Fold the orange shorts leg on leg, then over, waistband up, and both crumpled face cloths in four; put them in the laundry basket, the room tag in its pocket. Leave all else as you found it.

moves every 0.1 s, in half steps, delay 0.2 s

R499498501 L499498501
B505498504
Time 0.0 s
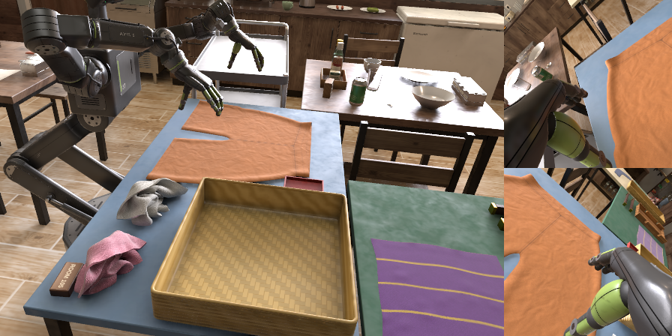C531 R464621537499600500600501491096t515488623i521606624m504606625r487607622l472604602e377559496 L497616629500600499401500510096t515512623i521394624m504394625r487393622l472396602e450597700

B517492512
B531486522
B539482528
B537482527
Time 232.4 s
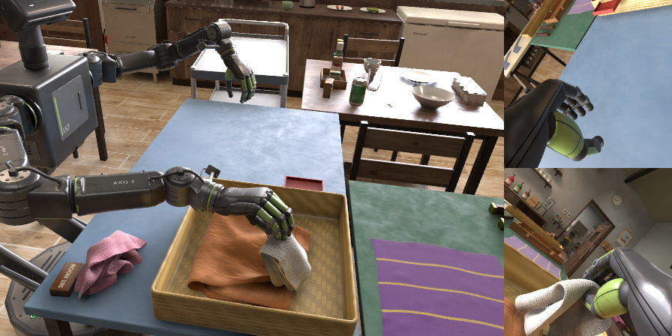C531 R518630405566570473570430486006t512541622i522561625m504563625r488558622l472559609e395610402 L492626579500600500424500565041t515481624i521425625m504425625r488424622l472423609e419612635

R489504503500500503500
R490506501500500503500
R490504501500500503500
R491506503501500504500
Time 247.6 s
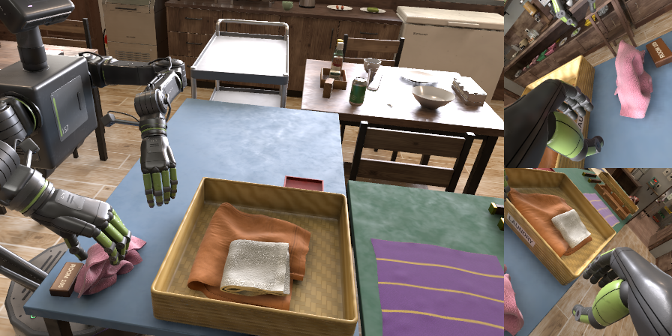C531 R438621378509600501598491516043t515518624i521576625m504575625r488576622l472578609e346607389 L446638443505599484476517596041t515481624i521425625m504425625r488424622l472423609e440601552

R499496504 L499496504
R499496507 L499498507 B500498500
R500496508 L500498508 B500497500
R500498508 L500498508 B500496500
R500498511 L500498511 B500495500
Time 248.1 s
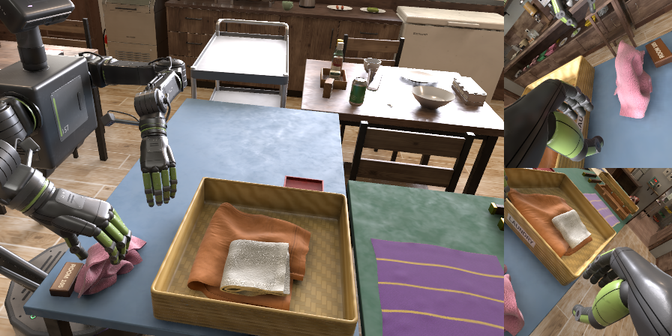C531 R438621378509600501598491516043t515518624i521576625m504575625r488576622l472578609e346607388 L446638444505599484476517596041t515481624i521425625m504425625r488424622l472423609e441601552

R500498514 L500498514 B500494500
R501498516 L501498516 B500493500
R501498518 L501498518 B500493500
R500496520 L501496518 B500491500
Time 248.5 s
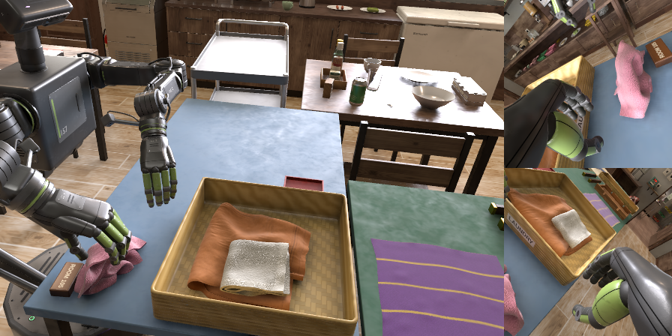C531 R438621378509600501598491516043t515518624i521576625m504575625r488576622l472578609e345607386 L446638443505599484476517596041t515481624i521425625m504425625r488424622l472423609e441601552

R501496521 L501496521 B500490500
R501498521 L501498521 B500489500
R501498524 L501500524 B500489500
R501496527 L503498528 B500488500
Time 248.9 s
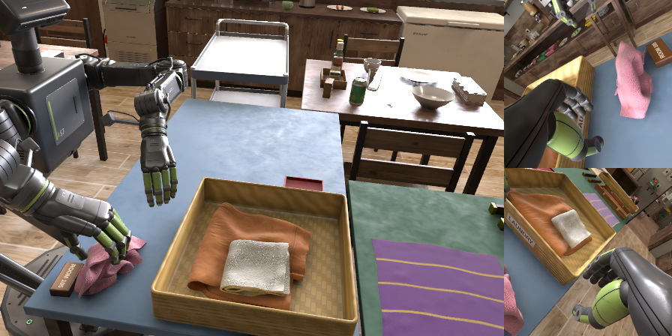C531 R438621378509600501598491516043t515518624i521576625m504575625r488576622l472578609e344607382 L446637443505599484476517596041t515481624i521425625m504425625r488424622l472423609e441601552

R503496528 L501498530 B500487500
R503498531 L503498528 B499486500
R503498528 L503498528e504496524 B499486500
R503498531 L503496531e503492525 B500485500
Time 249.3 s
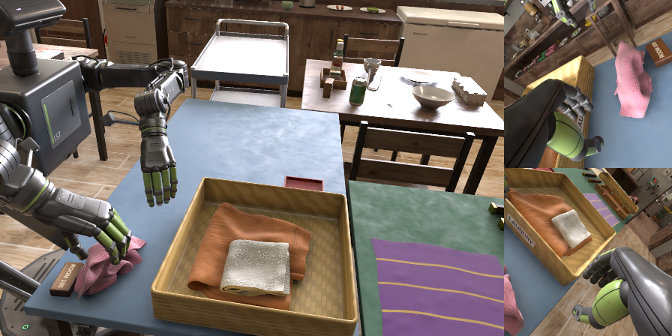C531 R438621378509600501598491516043t515518624i521576625m504575625r488576622l472578609e344607376 L446638444505599484476517595041t515481624i521425625m504425625r488424622l472423609e442601552

R503496534 L503496534 B500485500
R504498533 L503500534 B500484500
R504494535 L505496534 B500484499
R504498535 L503498534 B500483499
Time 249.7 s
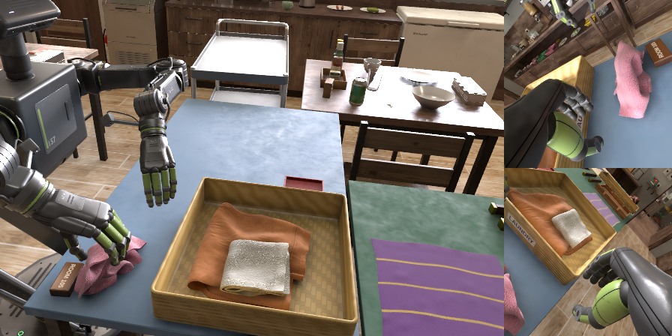C531 R438621378509600501598491516043t515518624i521576625m504575625r488576622l472578609e343607370 L446637444505599484476517596041t515481624i521425625m504425625r488424622l472423609e442601552

R503498534 L503498534 B500483500
R503496537 L504498535 B500482500
R504496535 L504498535 B500483500
R504498535 L503498537 B500483500
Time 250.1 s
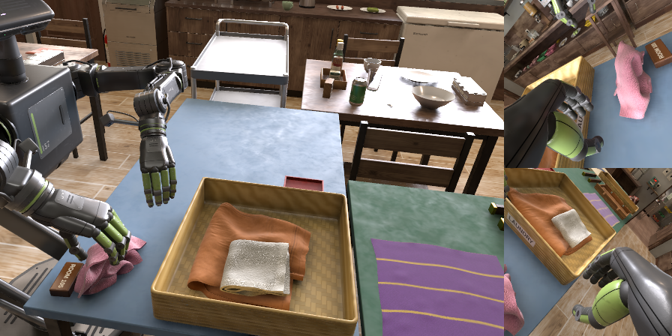C531 R438621378509600501598491516043t515518624i521576625m504575625r488576622l472578609e344607362 L446637443505599483476517596041t515481624i521425625m504425625r488424622l472423609e441601551

R504498538 L504498538 B500483500
R503498537 L503498537 B500482500
R503498534 L503498534 B499483500
R503498534e508490500 L503498534e494496531 B499483500
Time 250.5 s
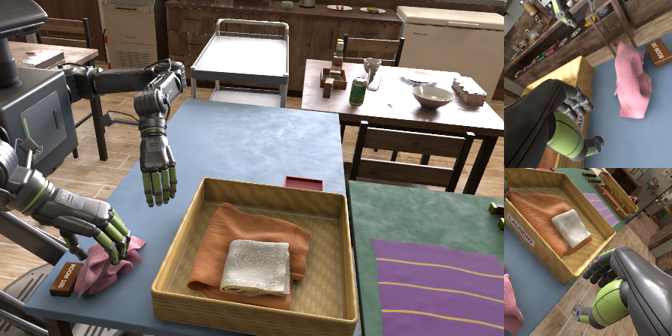C531 R438621378509600501598491516043t515518624i521576625m504575625r488576622l472578609e345606355 L446637444505599483476517596041t515481624i521425625m504425625r488424622l472423609e440602551

R503496537e508488503 L504498535 B500483500
R504496535 L504498535 B500483500
R505500531 L504500533 B500484500
R503498531 L503498531 B500485500
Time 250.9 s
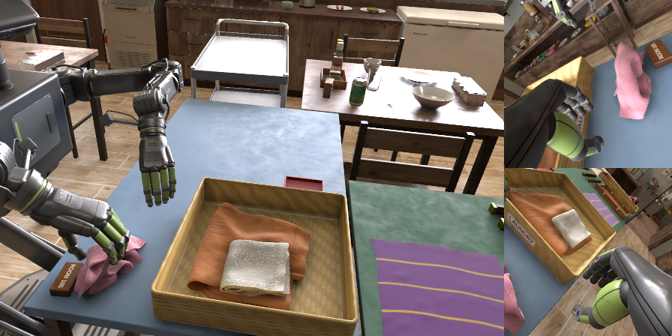C531 R438621378509600501598491516043t515518624i521576625m504575625r488576622l472578609e346604348 L446638443505599484476517596041t515481624i521425625m504425625r488424622l472423609e437602551

R501496533 L503498531 B500485499
R504498533 L503498531 B500486499
R503498528 L503498528 B500486500
R501496527 L501498527 B500487500
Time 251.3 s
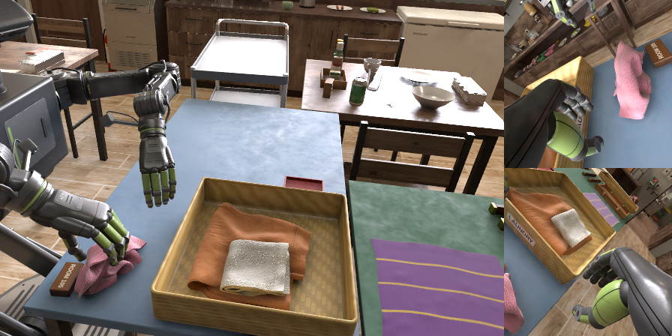C531 R438621378509600501598491516043t515518624i521576625m504575625r488576622l472578609e348603341 L446638443505599484476517596041t515481624i521425625m504425625r488424622l472423609e435603551

R501496527 L501498527 B500487500
R503498525 L503498525 B500488500
R503498523 L503498523 B500489500
R501496521 L501498521 B500491500
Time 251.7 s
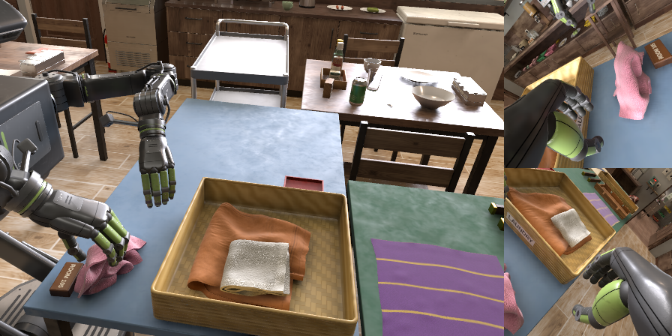C531 R438621378509600501598491516043t515518624i521576625m504575625r488576622l472578609e350602336 L446638443505599484476517596041t515481624i521425625m504425625r488424622l472423609e433604550

R500496520 L500498520 B500491500
R501498518 L501498518 B499492500
R501498516 L500498514 B499493500
R498498513 L500496511 B500494500
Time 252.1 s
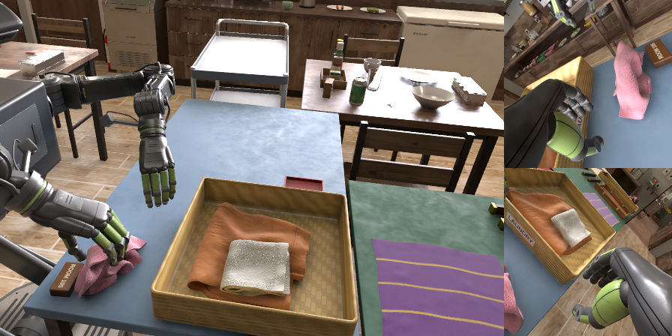C531 R438621378509600501598491516043t515518624i521576625m504575625r488576622l472578609e351602333 L446638443505599484476517596041t515481624i521425625m504425625r488424622l472423609e431605550

R498496513 L501496513 B500495500
R501498510 L501498510 B500496500
R500498508 L499498507 B500497500
L499498504
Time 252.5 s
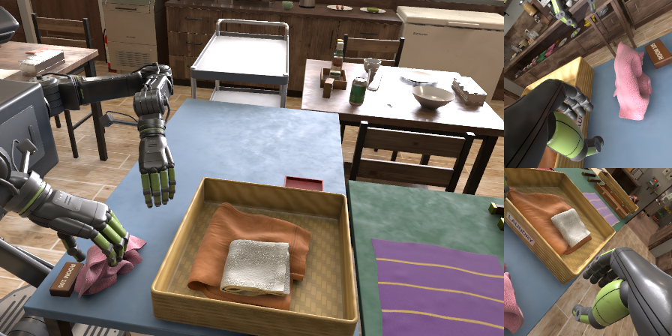C531 R438621377509600501598491516043t515518624i521576625m504575625r488576622l472578609e352601331 L446637443505599484476517596041t515481624i521425625m504425625r488424622l472423609e430605549

hold
hold
R496500501503500500500t500501500i500499500l500499500 L497500500500498500500
R493506501507500501500r500499500 L496502496503496500500t500499500i500501500m500501500r500501500
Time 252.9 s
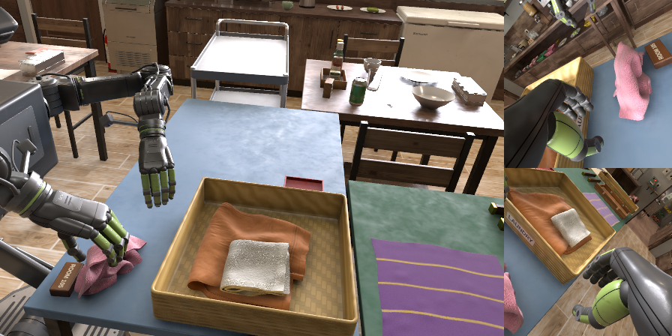C531 R438621377509600501598491516043t515518624i521576625m504575625r488576622l472578609e352601330 L446637443505599484476517596041t515481624i521425625m504425625r488424622l472423609e430605549

R487514498511500503500t500506500i500497500m500499500l500499500 L493506490504492499500
R482522498517500506500t501500500i500499500m500500501r500498500l500498500 L493508487504488499500r500502500l500501500
R477528497523500506500t500506499i500497499m500498499 L490512484507486499500t500495500i499503500m500502500
R476530498525502506500t500500499i500499500m500499500r500498500l500498500 L489514483508484500500t499500500i499500500m501500500r500502500l500502500
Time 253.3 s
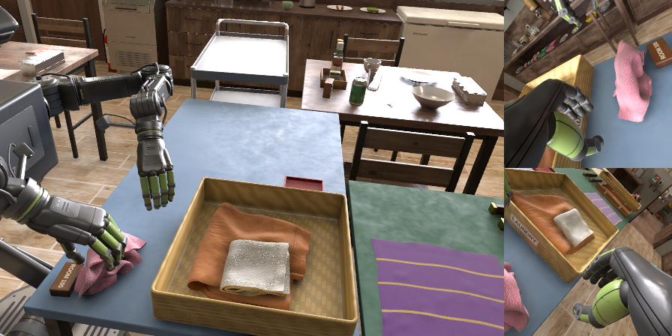C531 R435625377506599510599492515038t515521624i521574625m504575625r488575622l472577609e348603330 L445639441506599486471515594040t515480624i521425625m504426625r488425622l472423609e431604547

R475532497527502507500t500505500i500497500 L489514480508484500500t500495499i500503499m500502499
R475532497527500507500t500499501i500499501m500498501r500498500l500499500 L489514480507484499500t500501500i500501500m500501500l500502500
R475532497527500507500t500504500i500498500m500499500l500499500 L489514480507482499500t500495500i500503500m500502500r500501500
R475534497527500507500t500499500m500497500r500498500l500498500 L487516482508482500500t500500501i500501501r500502500l500502500
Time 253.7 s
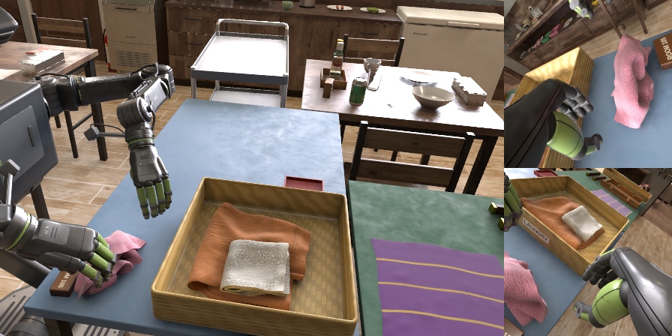C531 R430632377501596529599495513033t515524624i521571625m504574625r488573622l472575609e339607329 L443643436507600493460509591034t515477624i521428625m504427625r488427622l472425609e433602539

R475534497525500506500 L489514480508484500500t500496500i500502500
R475534497524502507500t500499500m500499500 L490514482507484499500t500501500i500501500
R477530497524502507500m500499500l500499500 L490514484507484499500m500501500
R482526498520500506500 L492512486507486499500
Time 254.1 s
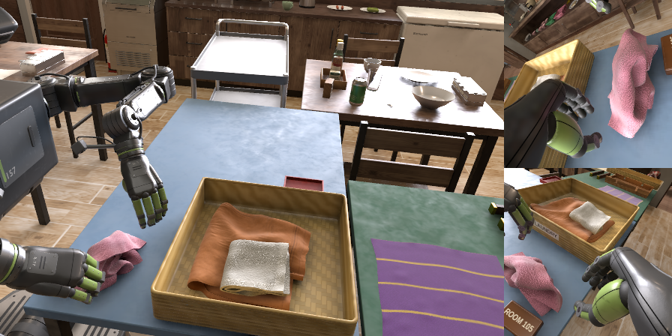C531 R425639377497588546599498511032t515524624i521570625m504571625r488571622l472573609e331609330 L441646432507600500449503586030t515475624i521430625m504429625r488429621l472427609e435601530

R487518498514500503500 L494506489504492499500
R492510500508500503500 L497502494503496500500
R494504503 L497500500
Le499492493
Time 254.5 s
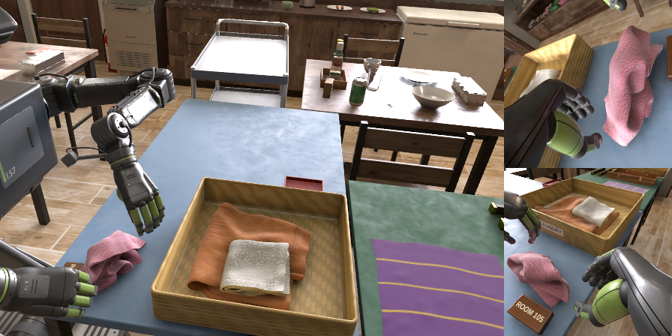C531 R422643376494582557599500511032t515524624i521570625m504570625r488571622l472573609e327610331 L439648430507600505442500582032t515476624i521430625m504429625r488429621l472427609e436600524

R500498503
hold
hold
hold
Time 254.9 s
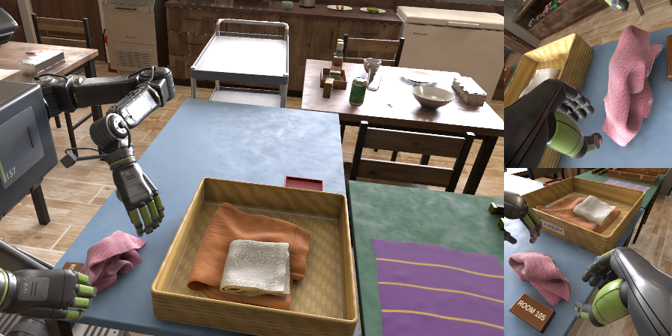C531 R421644376494582557599500511032t515524624i521570625m504570625r488571622l472573609e327610331 L439648430508600505442500582032t515476624i521430625m504429625r488429621l472427609e436599524

R500498503501498501500 L500500503
R501498501
R507500501504494504500t500499500i500501500m500501500r500501500l500501500 L499504501
R510504501508490509500 L500506500
R511506503510488510500t500497500i500502500m500502500r500502500l500502500 L500508500
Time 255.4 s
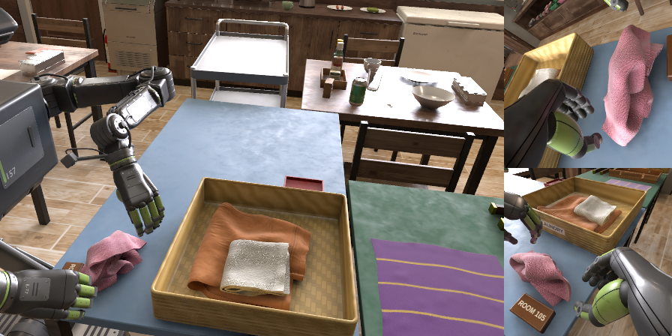C531 R422644376491581558599501513032t515524624i521570625m504571625r488571622l472573609e329610331 L439649430507600505442500582032t515476624i521430625m504429625r488429621l472427609e436599524

R510506504510488510500 L500508500
R508508506510488510500 L497508500
R506508506510488510500t500498500i500502500m500502500r500501500l500502500 L499508501
R504508507508490509500t500499500m500501500 L499508501
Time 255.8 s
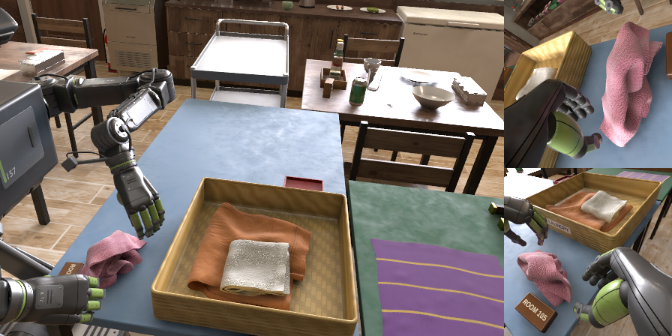C531 R424645377480575563597508523036t515521624i521572625m504572625r488573622l472575609e336609330 L439651429507600505442500582032t515476624i521430625m504429625r488429621l472427609e436601524

R503508509507490510500 L499508501
R503508509506490509500t500499500m500501500r500501500 L499506501
R500508508504494504500 L499506501
R499508510503496503500 L499506501
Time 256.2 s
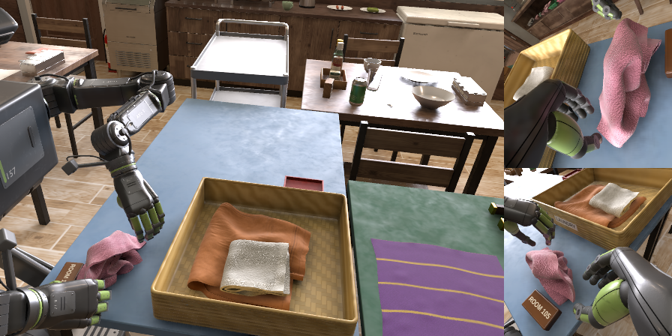C531 R425647378470570565594513531039t515520624i521574625m504574625r488574622l472576609e342609329 L439653429507600505442500582032t515476624i521430625m504429625r488429621l472427609e436602523

R497508508503498503500 L499506501
R497506508 L499504501
R496506510 L499504501
R496506510 L499502501
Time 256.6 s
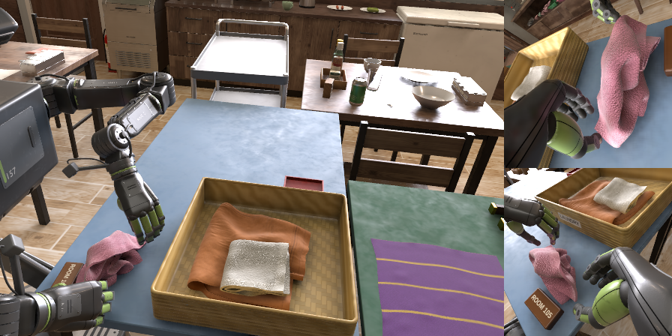C531 R424650380467568566594514533040t515519624i521574625m504574626r488574622l472576609e344609329 L439655429507600505442500582032t515476624i521430625m504429625r488429621l472427609e436603523

R494506508 L499502501
R494504508 L499504501
R494504511500498500500 L499504501
R496504510 L499502501
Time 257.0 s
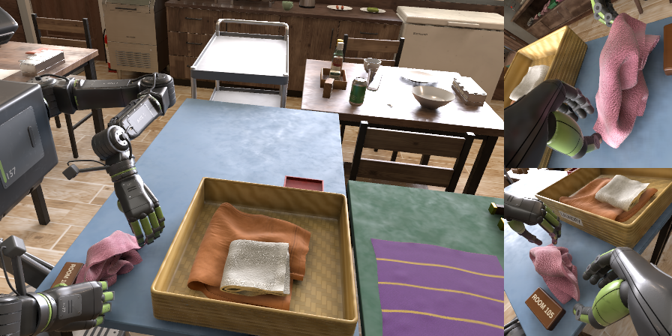C531 R423651381467568566594514532040t515519624i521574625m504574626r488574622l472576609e343610329 L439656429507600505442500582032t515476624i521430625m504429625r488429621l472427609e436604523

R496506510 L499502501
R494506508 L499502501
R493504510 L497502503
R493504510 L497504503
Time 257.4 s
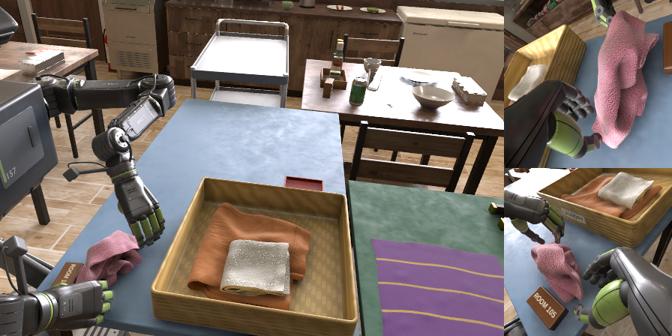C531 R423653383467568566593514533040t515519624i521574625m504574626r488574622l472576609e343610329 L439657429507600505442500582032t515476624i521430625m504429625r488429621l472427609e436604523

R493506510 L500504503
R494506508 L500502503
R496504507 L499500501
R497500506
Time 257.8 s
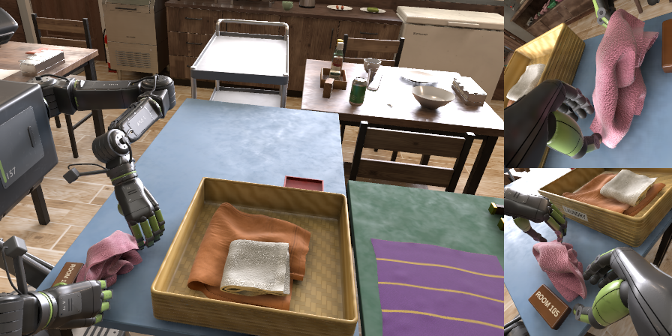C531 R422654385467568566593514533040t515519624i521574625m504574626r488574622l472576609e343610329 L439658429507600505442500582032t515476624i521430625m504429625r488429621l472427609e436605523

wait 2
Rt500501500i500499500m500498500r500498500l500499500
R499498504t500503500m500499500r500494500l500494500
R497498506t501508499i500496499m500498499
R496498507t500504500i500495500m500495500r500497500l500497500 L500498503
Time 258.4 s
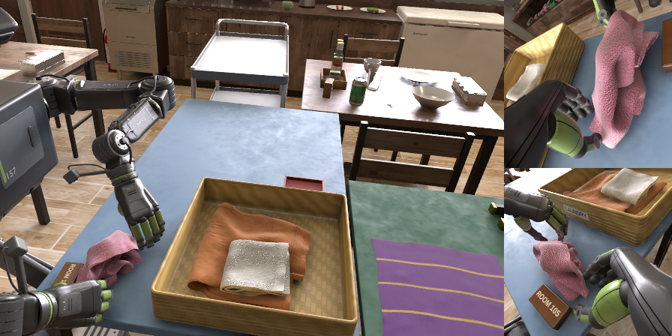C531 R421655385467568566593514533039t515520624i521573625m504574626r488573622l472576609e343610329 L439658429507600505442500582032t515476624i521430625m504429625r488429621l472427609e436605523

R497496506t500501500i500499500m500499500r500498500l500498500
Rt500506499i500497500m500498500r500498500l500498500
Rt500501500i500499500r500496500l500496500 L499498501
Rt500506499i500496499m500497499
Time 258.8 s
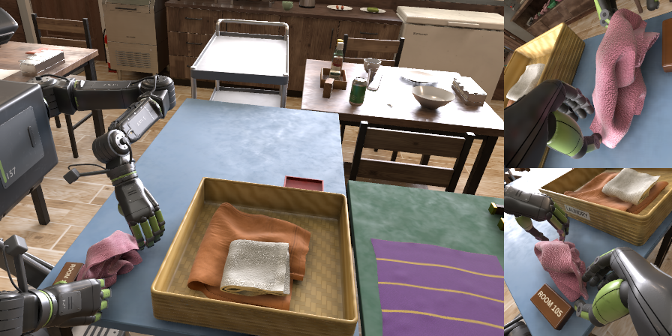C531 R421655386466568566593514533031t515525624i521570625m504571625r488568622l472570609e342610329 L439658429507600505442500582032t515476624i521430625m504429625r488429621l472427609e436605523

Rt500498501i500501500m500499500
Rt500504500i500498500m500499500
Rt500499501i500498501m500497501r500501500l500501500
Rt500503499i500499500m500499500r500499500l500499500
Rt500499500i500499500m500497500r500501500l500501500
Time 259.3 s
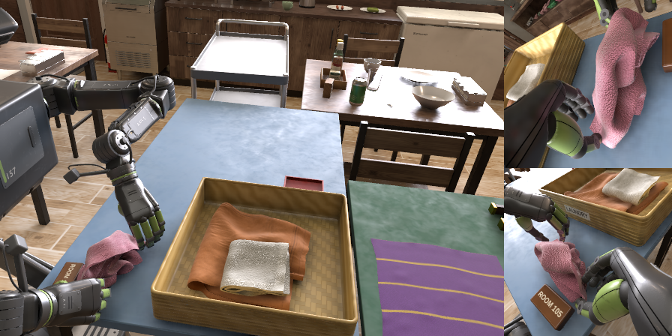C531 R421655386467568566593514533024t515529624i521567625m504569625r488565622l472567609e342610329 L439658429507600505442500582032t515476624i521430625m504429625r488429621l472427609e436605523

Rt500504499i500498499m500499499r500497500l500497500
Rt499501501i500497500m500496500r500499500l500498500
Rt500503500i500499500m500499500r500497500l500497500
Rt500500501i500498501m500497501r500500499l501500500
Rt500504499i500499500m500499500r500497500l501497500
Rt501510497i500495499m500497499r500497500
Rt501516495i500491497m500495498r500496500l500496500
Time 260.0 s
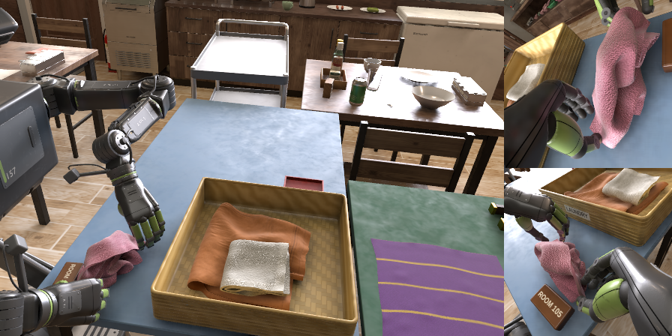C531 R421655386467568566593514533017t515532624i521564625m504564625r488563621l472565609e342610329 L439658429507600505442500582032t515476624i521430625m504429625r488429621l472427609e436605523

hold
Rr500498500
Rl500499500
Rt501507498i500495499m500498500r500499500l500499500
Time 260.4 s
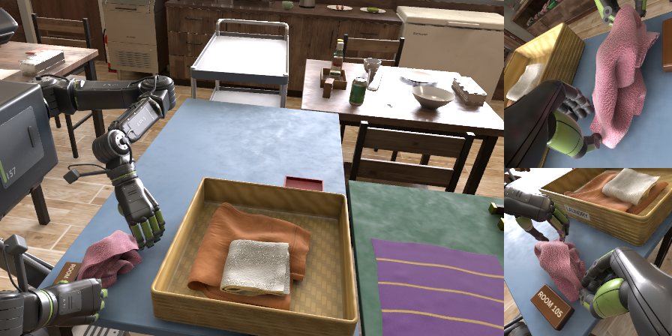C531 R421655386467568566593514533002t516543621i521559624m504559624r488558622l473560609e342610329 L439658429507600505442500582032t515476624i521430625m504429625r488429621l472427609e436605523

Rr500499500
Rr500499500l500499500
Rt500508497i499493498m500497499r500498500l500498500
hold
Rr500498500
Ri500493498l500499500
Rt501509497
hold
Rl500499500
Ri500492497m500497499r500499500
hold
L499500501
L499504501
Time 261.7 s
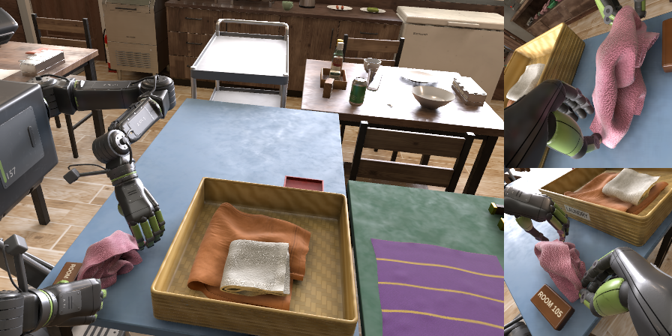C531 R421655386467568566593514533000t516543622i521559625m504557624r488554622l472556609e342610329 L439658429507600505442500582032t515476624i521430625m504429625r488429621l472427609e436605523

Rt500509496 L500504503
L500504503
L500504503
L499504501
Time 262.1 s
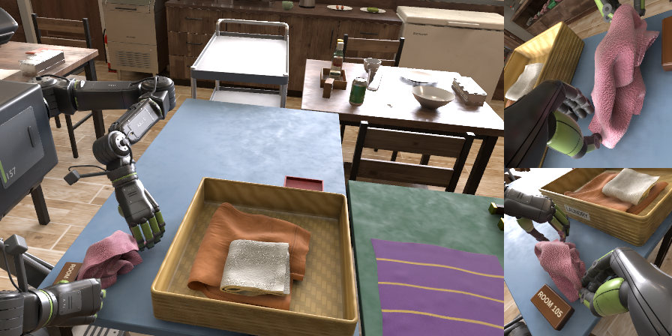C531 R421655386467568566593514533000t516543622i521559625m504555623r488554622l472556609e342610329 L439659429507600505442500582032t515476624i521430625m504429625r488429621l472427609e436606523

L499504501
L499506501
hold
Lr500504500l500505500
L500504503t501494499i500504499m500501500r500506500l500506500
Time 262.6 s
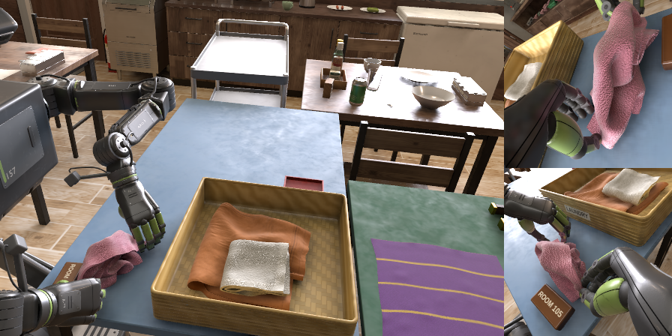C531 R421655386467568566593514533000t515544621i521559625m504555623r488554622l472556609e342610329 L439660429508600505442500582032t515477624i521430625m504429625r488429621l472427609e436606523

Lt501487497i500507498m500503499
Lt502483496i500509498m500504499
Lm500504499r500502500l500502500
Lt501492498i500505499m500504499r500502500l500502500
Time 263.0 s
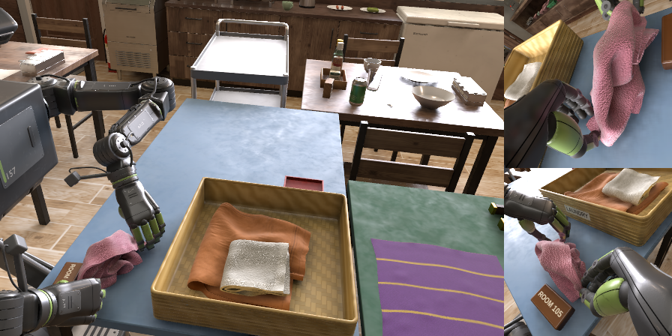C531 R421655386467568566593514533000t515544621i521559625m504555623r488554622l472556609e342610329 L439660429507600505442500582017t515466622i521437624m504432624r488435621l472432609e436606523

L497502503m500503500r500503500l500503500
Lt500497500i500503500m500503500r500503500l501503500
L500504503t500497500i500503500
L500504503t500497500i500504500m500503500r500502500l500503500
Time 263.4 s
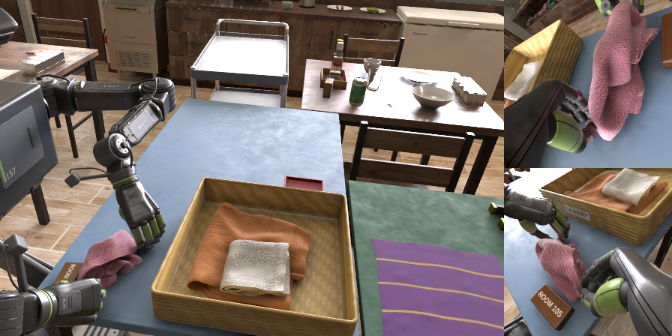C531 R421655386467568566593514533000t515544621i521559625m504555623r488554622l472556609e342610329 L439660429508600505442500582005t516459620i521440623m504437624r488438621l472436609e436607523

Lr500502500
Lt500495499i500505499m500503500r500503500l500503500
Lr500503500
L499504504t500494498i500506499m500502500l500502500
Lt500494498m500502500r500502500l500502500
Lt500493498
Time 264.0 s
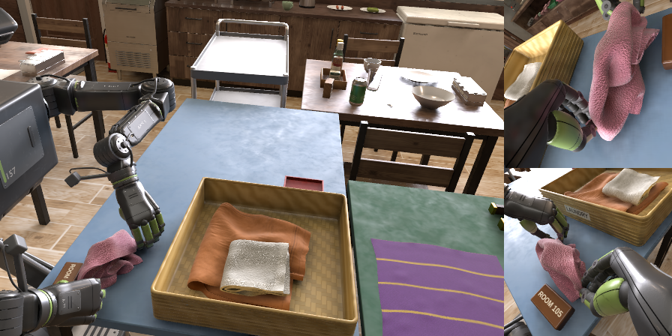C531 R421655386467568566593514533000t515544621i521559625m504555623r488554622l472556609e342610329 L440660429508600505442501582002t516458621i521441624m504440624r488442622l472440609e436607523

Li499507498m500502500r500502500l500502500
Lt500492498i499508498
L497504503t500492497m500502499r500502500
Lm500502499l500501500
Lt501491496i500509497m500502499l500502500
Lt501491497r500501500
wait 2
R500494503499502499500 L499498504m500502500
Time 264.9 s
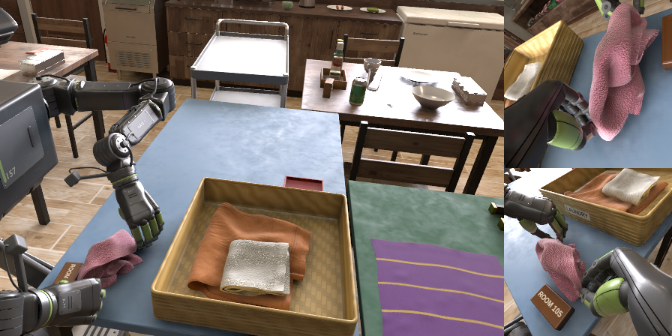C531 R421655386467568566593514533000t515544621i521559625m504555623r488554622l472556609e342610329 L439660429508600505442501582000t516458622i521441625m504443624r488446622l472444609e436607523

R501488504497502497500 L500492506500498500500
R506476506494502494500 L500476506t500491496i500510497r500501500
R508466506492502494500 L501462507497496500500t500490496l500501500
R510458507489504491500 L503450509497496500500
R510454507487504490500 L504446510497496500500i499510497
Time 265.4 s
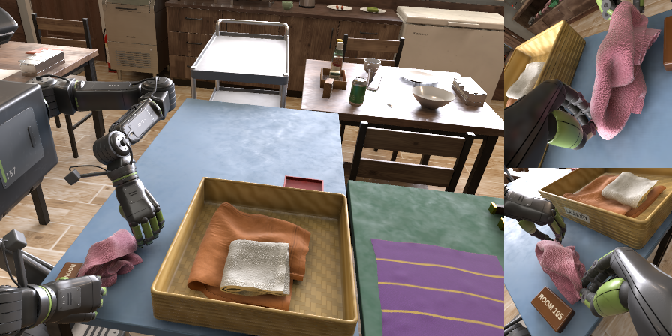C531 R422652387469570564594512532000t515544621i521559625m504555623r488554622l472556609e342610329 L440657429507600504441501581000t516458622i521442625m504444624r488447622l472445609e436605524

R511452509487506490500 L503444511496496499500m500502499
R511452509487506490500 L503444511496494499500r500501500
R510452510487504490500 L504444513497494500500t501489496e494466508
R513450510487504490500 L504446513499494499500e494464511
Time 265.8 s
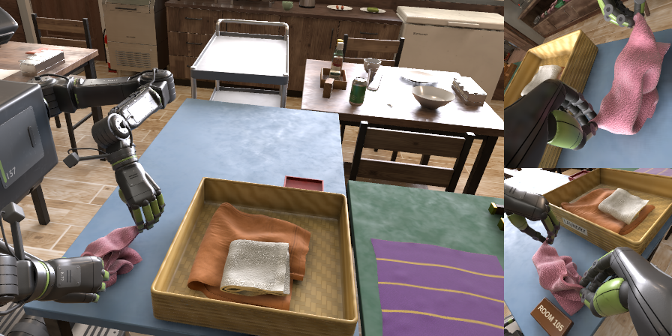C531 R425643388477578559596508527000t515544621i521559625m504555623r488554622l472556609e342608329 L441646431508600502438503579000t516458622i521442626m504445624r488447622l472445609e435599527

R513450513487506490500 L506446514497492497500l500501500
R511452511487508493500 L506446514496490499500
R511450511485508493500 L504446516496490499500
R513448513485508493500 L504446516496490499500
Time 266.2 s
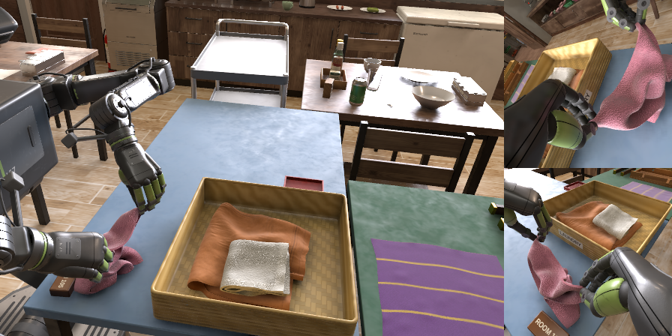C531 R428633389485584552597504523000t515544621i521559625m504555623r488554622l472556609e344606329 L442635434509600500434506575000t516458622i521442626m504445624r488448622l472446609e434593529

R511450514485508493500e524476504 L506446517496490499500t501489496
R511450514485508493500 L506446517497490500500
R511448514485508493500 L507446518499490499500
R511450514485508493500 L507448518497490497500i499511497m500502500
